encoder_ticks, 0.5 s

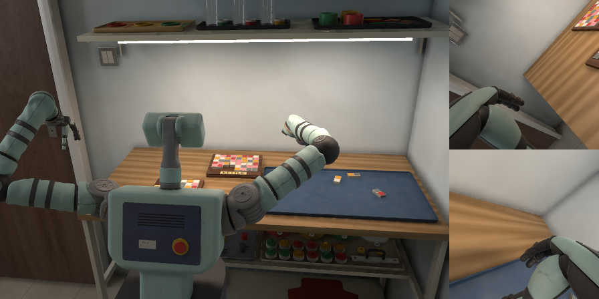R joints 135 86 -114 89 -136 96 -119, 636 -458 910, 2 -4 -100, 50 -87 5, 56, tips 12 5 105, 18 74 106, 3 74 106. L joints 114 139 -45 117 159 -115 57, 333 419 1092, 0 0 -100, -100 0 0, 81, tips 13 10 103, 18 -89 104, 3 -90 105. Torso joints 84. Base. Camera -879 -333 1643, 90 15 -41, 14 -99 -3
3582,3023,752,3061,499,3145,694,56,12,5,105,18,74,106,3,74,106,3350,3626,1537,3378,3859,741,2695,81,13,10,103,18,-89,104,3,-90,105,84,0,0,2048

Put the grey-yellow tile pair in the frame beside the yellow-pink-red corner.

3476,2999,750,2738,572,3124,639,56,12,5,105,18,74,106,3,74,106,3350,3626,1538,3378,3859,741,2696,81,13,10,103,18,-89,104,3,-90,105,84,0,0,2048
